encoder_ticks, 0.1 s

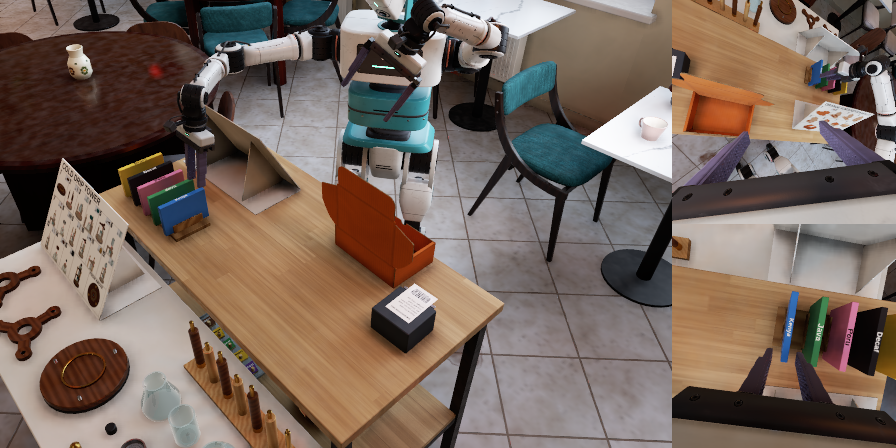R joints 92 56 -88 61 84 -88 41, 570 -500 960, 12 -8 -99, -58 -81 0, 42. L joints 122 11 -90 48 132 -94 31, 529 -8 1255, 0 -50 -87, -26 -84 48, 128. Torso joints 362. Base. Camera 1836 178 1943, -75 -15 -64, -20 98 1
3096,2684,1052,2747,2999,1046,2512,42,3432,2178,1019,2594,3554,983,2403,128,362,0,0,2048

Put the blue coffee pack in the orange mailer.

3062,2683,1053,2735,2995,1079,2516,42,3432,2178,1019,2593,3554,983,2403,128,362,0,0,2048
